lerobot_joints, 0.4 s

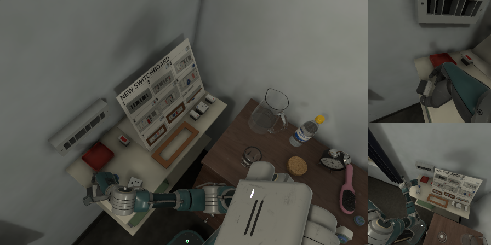R joints 16 1 -52 98 -20 -75 92, 499 144 30, 24 44 -86, 89 -46 1, 37, tips 15 11 124, 15 83 125, 6 43 74, -10 40 66, -21 39 60. Torso joints 898. Base. Camera 151 141 1011, 31 -40 -86, -66 -74 11
{"j1.pos": 16.4, "j2.pos": 1.1, "j3.pos": -51.7, "j4.pos": 98.0, "j5.pos": -20.4, "j6.pos": -74.9, "j7.pos": 91.7, "grip.pos": 39, "thumb_x.pos": 15.1, "thumb_y.pos": 10.9, "thumb_z.pos": 124.4, "index_x.pos": 15.2, "index_y.pos": 82.5, "index_z.pos": 125.4, "middle_x.pos": 6.4, "middle_y.pos": 43.2, "middle_z.pos": 74.1, "ring_x.pos": -9.8, "ring_y.pos": 40.1, "ring_z.pos": 66.2, "little_x.pos": -21.3, "little_y.pos": 38.9, "little_z.pos": 59.6, "t1.pos": 897.9, "forward.pos": 0.0, "left.pos": 0.0, "turn_left.pos": 0.0}

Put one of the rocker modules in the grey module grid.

{"j1.pos": 16.0, "j2.pos": 1.9, "j3.pos": -52.5, "j4.pos": 96.4, "j5.pos": -21.0, "j6.pos": -72.7, "j7.pos": 94.1, "grip.pos": 38, "thumb_x.pos": 15.1, "thumb_y.pos": 10.6, "thumb_z.pos": 124.4, "index_x.pos": 15.2, "index_y.pos": 82.8, "index_z.pos": 125.4, "middle_x.pos": 6.4, "middle_y.pos": 43.7, "middle_z.pos": 74.4, "ring_x.pos": -9.8, "ring_y.pos": 40.1, "ring_z.pos": 65.3, "little_x.pos": -21.3, "little_y.pos": 38.9, "little_z.pos": 60.1, "t1.pos": 898.4, "forward.pos": 0.0, "left.pos": -0.1, "turn_left.pos": 0.0}
